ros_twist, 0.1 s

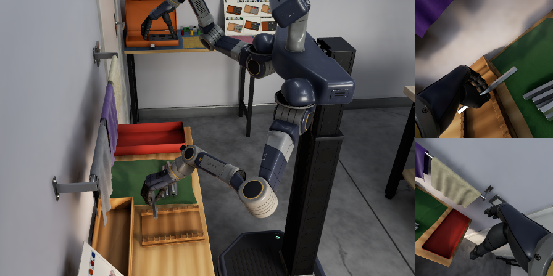R 484 -341 492, 0 0 -100, 100 0 0, 96, tips 15 -12 123, 21 106 124, 4 106 125, -13 107 122, -28 104 102. L 537 160 72, 18 0 -98, -98 3 -18, 8, tips 16 -35 124, 20 -59 126, 4 -58 125, -12 -56 122, -27 -55 109. Base. Camera 492 1303 1057, -11 -83 -54, -99 12 1

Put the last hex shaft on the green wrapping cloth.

right_twist: {linear: {x: 0.000, y: 0.000, z: 0.000}, angular: {x: 0.00, y: 0.00, z: 0.00}}
right_gripper: {position: 0.096}
right_thumb: {thumb_x: 0.000, thumb_y: 0.000, thumb_z: 0.000}
right_index: {index_x: 0.000, index_y: 0.000, index_z: 0.000}
right_middle: {middle_x: 0.000, middle_y: 0.000, middle_z: 0.000}
right_ring: {ring_x: 0.000, ring_y: 0.000, ring_z: 0.000}
right_little: {little_x: 0.000, little_y: 0.000, little_z: 0.000}
left_twist: {linear: {x: -0.042, y: -0.147, z: 0.002}, angular: {x: 0.04, y: 0.22, z: -0.04}}
left_gripper: {position: 0.000}
left_thumb: {thumb_x: 0.000, thumb_y: 0.000, thumb_z: 0.000}
left_index: {index_x: 0.000, index_y: 0.000, index_z: 0.000}
left_middle: {middle_x: 0.000, middle_y: 0.000, middle_z: 0.000}
left_ring: {ring_x: 0.000, ring_y: 0.000, ring_z: 0.000}
left_little: {little_x: 0.000, little_y: 0.000, little_z: 0.000}
cmd_vel: {linear: {x: 0.000, y: 0.000}, angular: {z: 0.00}}
